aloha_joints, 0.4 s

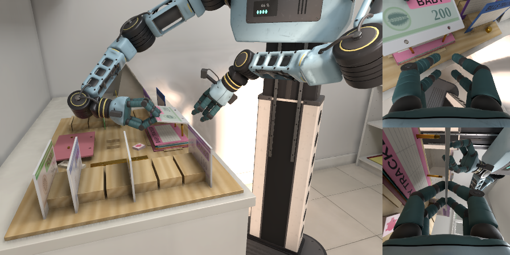R joints 41 57 -78 57 -36 108 40, 308 -297 899, -53 83 -17, -14 11 98, 0, tips 19 -6 130, 19 7 130, -19 6 131, -19 -7 130. L joints 54 0 -112 110 -162 51 -23, 174 -219 886, 6 -70 -71, -91 -34 25, 19, tips 19 18 131, 19 -18 131, -19 -18 131, -19 18 131. Torso joints 768. Base. Camera 894 213 1140, -79 -51 -34, -54 84 -2
[0.945, 0.003, -1.951, 1.926, -2.822, 0.883, -0.393, 0.17, 0.019, 0.018, 0.131, 0.019, -0.018, 0.131, -0.019, -0.018, 0.131, -0.019, 0.018, 0.131, 0.718, 0.993, -1.360, 1.003, -0.624, 1.884, 0.705, 0.00, 0.019, -0.006, 0.130, 0.019, 0.007, 0.130, -0.019, 0.006, 0.131, -0.019, -0.007, 0.130, 0.768, 0.000, 0.000, 0.000]

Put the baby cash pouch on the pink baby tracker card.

[0.945, 0.003, -1.951, 1.926, -2.822, 0.883, -0.393, 0.18, 0.019, 0.018, 0.131, 0.019, -0.018, 0.130, -0.019, -0.018, 0.130, -0.019, 0.018, 0.130, 0.714, 0.935, -1.365, 0.904, -0.629, 1.925, 0.669, 0.00, 0.019, 0.027, 0.104, 0.019, -0.037, 0.083, -0.019, -0.040, 0.082, -0.019, 0.038, 0.083, 0.768, 0.000, 0.000, 0.000]
